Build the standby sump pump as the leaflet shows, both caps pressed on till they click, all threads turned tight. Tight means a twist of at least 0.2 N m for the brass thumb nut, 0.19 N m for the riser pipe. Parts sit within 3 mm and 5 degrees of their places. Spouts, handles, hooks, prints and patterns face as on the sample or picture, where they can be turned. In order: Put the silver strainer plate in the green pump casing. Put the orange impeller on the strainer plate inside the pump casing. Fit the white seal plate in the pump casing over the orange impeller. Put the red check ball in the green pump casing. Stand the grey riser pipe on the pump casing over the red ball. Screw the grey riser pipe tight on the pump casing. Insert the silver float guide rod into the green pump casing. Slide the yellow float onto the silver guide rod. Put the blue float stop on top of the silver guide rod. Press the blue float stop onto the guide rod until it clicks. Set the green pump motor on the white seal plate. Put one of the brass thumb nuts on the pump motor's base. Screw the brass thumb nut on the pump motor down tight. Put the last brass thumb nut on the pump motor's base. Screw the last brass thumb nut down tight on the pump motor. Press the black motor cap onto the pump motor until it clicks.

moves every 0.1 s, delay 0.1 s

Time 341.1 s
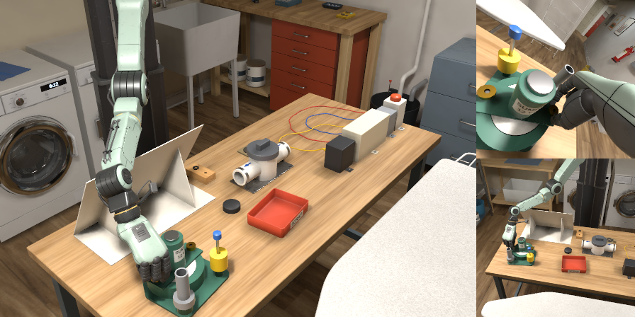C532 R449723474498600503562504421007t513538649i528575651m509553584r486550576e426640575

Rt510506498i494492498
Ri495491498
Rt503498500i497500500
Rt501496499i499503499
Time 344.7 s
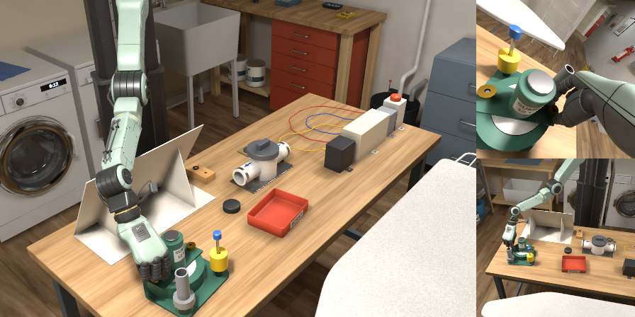C532 R449723474498600503562504421001t506542649i534572651m509553584r486550576e426640575

Rt511504498i493494497
Rt512505498i493493497
Rt511506498i493493497
Rt510507498i494492497
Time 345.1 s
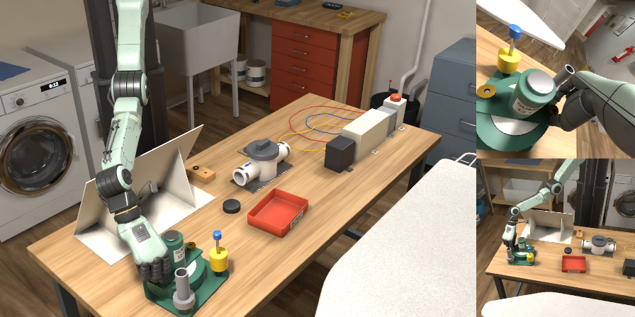C532 R449723474498600503562504421008t515538649i526576651m509553584r486550576e426640575

Rt508508498
Rt503498500i497500500
Rt501495500i499503500
Rt500494500i500504500
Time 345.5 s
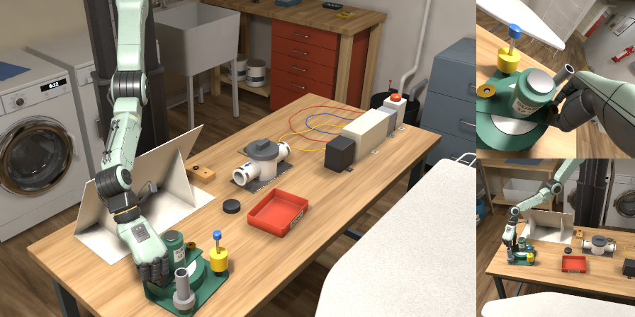C532 R449723474498600503562504421012t520534649i521579651m509553584r486550576e426640575

Rt495496500i505502500
Rt488501500i511498500
Rt484506500i515494500
Rt485509499i513492499
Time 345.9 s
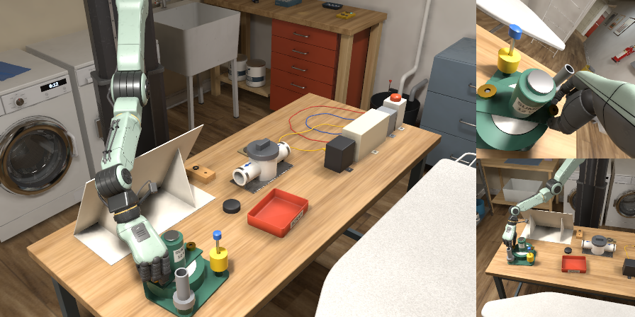C532 R449723474498600503562504421013t509534649i532578651m509553584r486550576e426640576

Rt494509499i506492499
Rt502510500i499491499
Rt508510499i495490498
Rt509506500i495492498
